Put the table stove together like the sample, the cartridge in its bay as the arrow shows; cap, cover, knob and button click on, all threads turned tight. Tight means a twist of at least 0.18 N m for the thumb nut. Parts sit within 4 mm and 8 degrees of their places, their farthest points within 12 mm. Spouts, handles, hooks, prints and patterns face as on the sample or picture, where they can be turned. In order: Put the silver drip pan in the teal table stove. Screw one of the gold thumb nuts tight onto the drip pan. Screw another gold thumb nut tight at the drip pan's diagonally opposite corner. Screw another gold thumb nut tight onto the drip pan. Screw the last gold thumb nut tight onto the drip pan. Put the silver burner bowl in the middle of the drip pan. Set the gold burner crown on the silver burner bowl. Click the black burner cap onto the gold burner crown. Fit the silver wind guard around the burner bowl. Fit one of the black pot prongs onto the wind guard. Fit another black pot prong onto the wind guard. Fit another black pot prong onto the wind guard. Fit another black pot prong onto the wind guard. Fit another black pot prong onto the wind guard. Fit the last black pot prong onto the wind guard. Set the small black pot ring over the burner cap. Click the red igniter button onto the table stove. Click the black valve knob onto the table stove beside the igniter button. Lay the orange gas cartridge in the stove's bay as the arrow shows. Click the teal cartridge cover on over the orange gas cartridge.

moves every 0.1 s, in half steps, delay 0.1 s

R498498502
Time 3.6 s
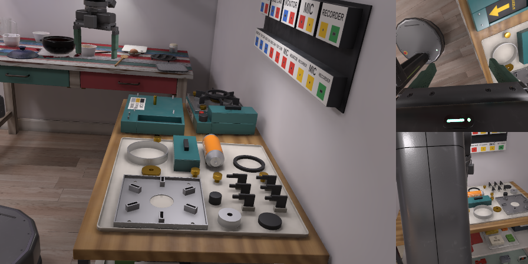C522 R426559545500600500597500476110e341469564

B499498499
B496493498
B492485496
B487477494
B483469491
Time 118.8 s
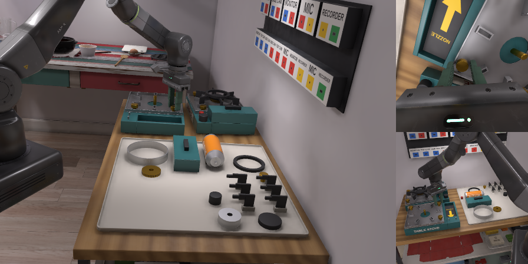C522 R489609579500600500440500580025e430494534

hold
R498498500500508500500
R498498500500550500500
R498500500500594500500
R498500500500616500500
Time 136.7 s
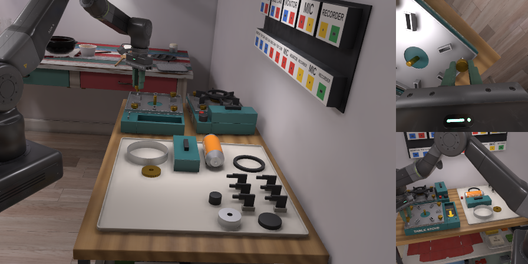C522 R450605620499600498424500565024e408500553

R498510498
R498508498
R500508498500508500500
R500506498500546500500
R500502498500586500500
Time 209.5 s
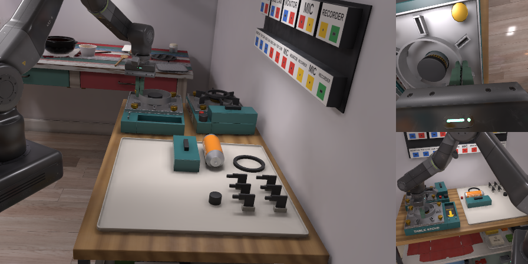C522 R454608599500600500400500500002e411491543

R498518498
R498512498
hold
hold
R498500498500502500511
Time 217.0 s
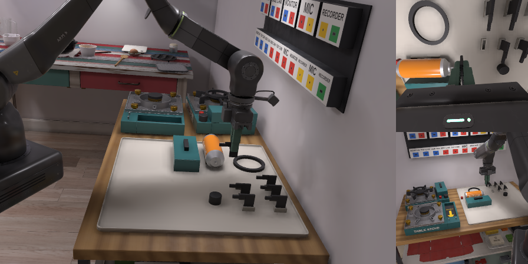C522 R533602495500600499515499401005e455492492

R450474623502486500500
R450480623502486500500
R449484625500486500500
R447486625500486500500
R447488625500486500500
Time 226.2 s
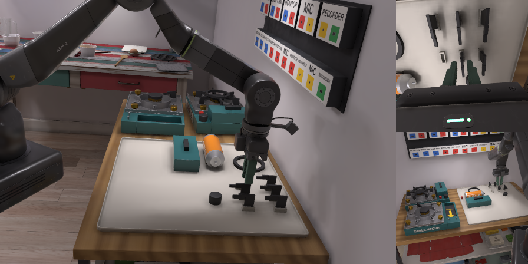C522 R542614462500600500507500400020e466503475

R498536500
R498528500
R498514500
hold
R498498500
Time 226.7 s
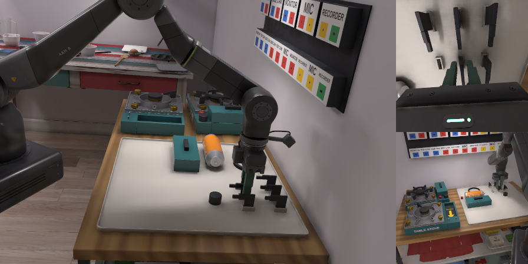C522 R542620461500600500507500400020e468506476

R498498500500500500480
hold
hold
hold
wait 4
R498482502
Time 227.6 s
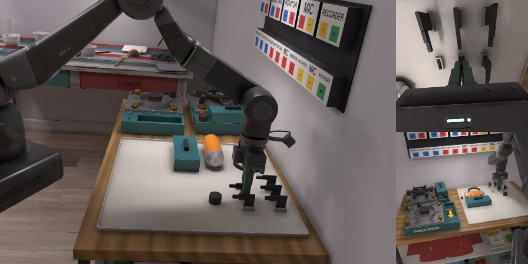C522 R542620461500600500507500400005e468506475

R496462504
R489448519500502500500
R481446541500504500500
R469448570500508500500
R459452595500510500500
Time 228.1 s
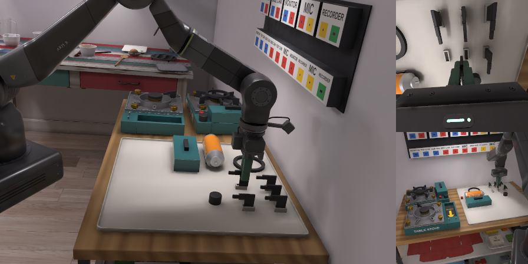C522 R540609468500600500505500400005e461498480

R454460611500512500500
R452468615500514500500
R450474617500514500500
R448476617502512500500
R450480617502512500500
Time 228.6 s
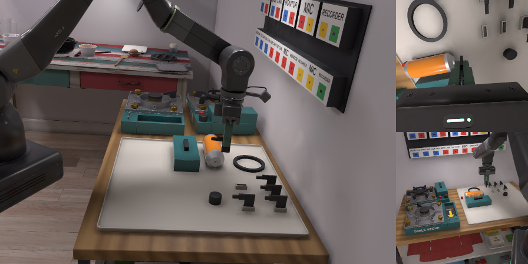C522 R527600498501600499493499400005e449488495

R450482619502514500500
R450486619500514502500
R448486619500514500500
R450488619502512500500
R448490619502512500500
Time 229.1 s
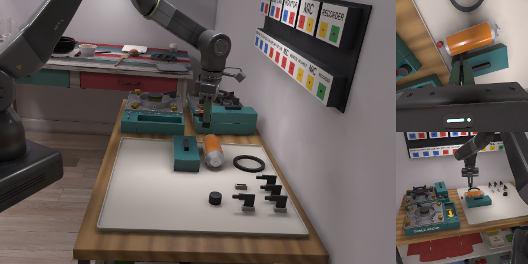C522 R513597530500600499480499402005e439485509

R450494617500514500500
R448496619500514500500
R448498619502514500500
R450498619502514500500
R450502617502512500500
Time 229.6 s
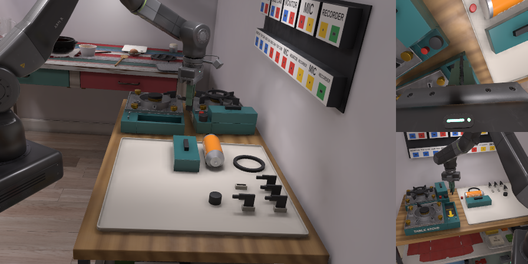C522 R500596562500600500468500405005e432488524

R450508615500512500500
R455512603500512500500
R462516584502510500500
R476520553502506500500
R488520527
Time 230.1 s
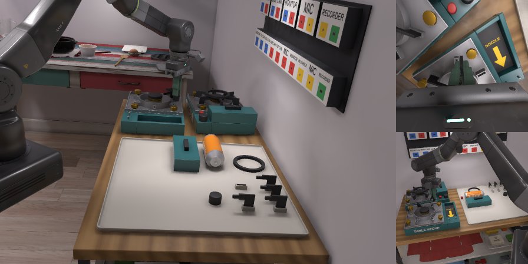C522 R488599589500600500458500409005e427495537

R493514510
hold
hold
hold
hold
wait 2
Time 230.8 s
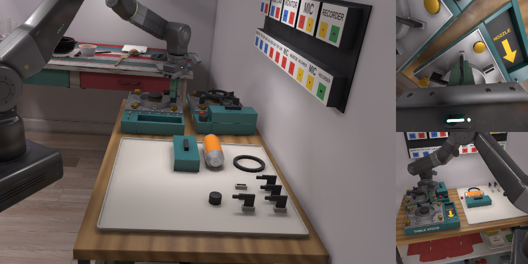C522 R487602591500600500458500409005e427496538

hold
R498498498
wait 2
R500502498500502500500
R500508496
R498514498
R496518498
R498520498
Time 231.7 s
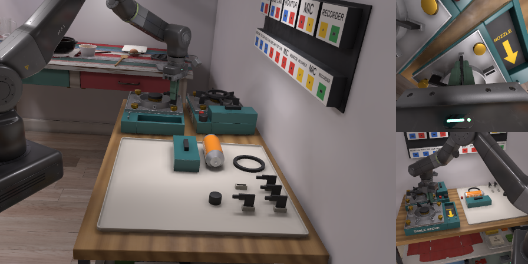C522 R487605591500600500457500410005e428497539

R500522498
R498512498
hold
hold
R498500498500500500511
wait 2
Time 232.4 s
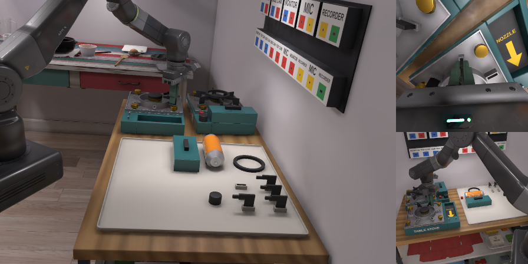C522 R487608591500600500457500410005e429498540

hold
hold
hold
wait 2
R500478500
R500460498500500500504
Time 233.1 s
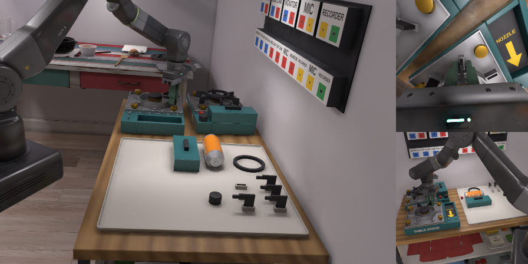C522 R487607591500600500457500410016e428498539

R501456490
R505466478500498500500
R515476455500494500500
R525486428500492500500
R537490402500490498500
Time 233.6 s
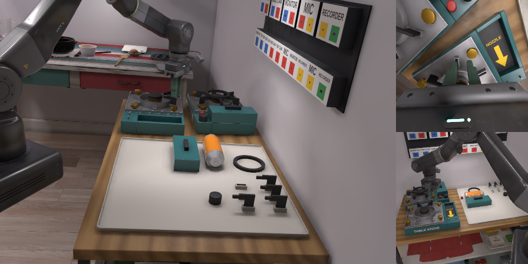C522 R491599582500600500460500408020e429492533

R542492387500488500500
R544494379500488500500
R544498377500488500500
R544500377498488500500
R544502377498488500500
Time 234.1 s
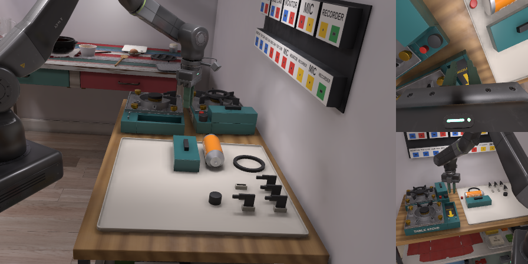C522 R503598550500600500471500404020e435486517

R544502379500486498500
R544502379500486498500
R542502377498488500500
R544504377498488500500
R544506379500488500500
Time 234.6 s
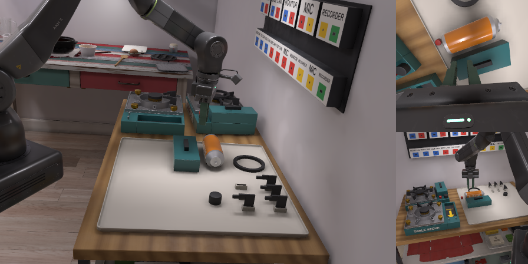C522 R516599517500600500483500402020e443485502

R544506379500488500500
R544506379498488500500
R542508379498488498500
R542510379500486498500
R544510379500486500500
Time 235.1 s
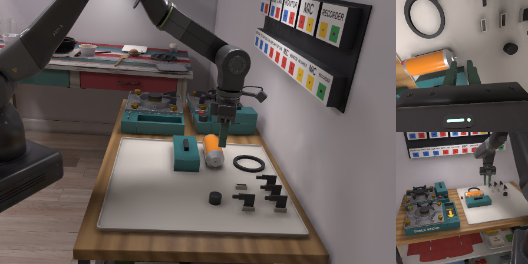C522 R529602484500600501495501400020e453490487

R544512379498488500500
R542512381498488500500
R539514390500490498500
R534518406500490498500
R523518433
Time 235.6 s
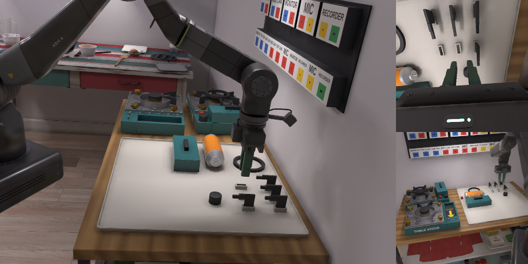C522 R541606454500600501505501400020e463499471

R513516459498496500500
R505508482
hold
hold
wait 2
R498500502
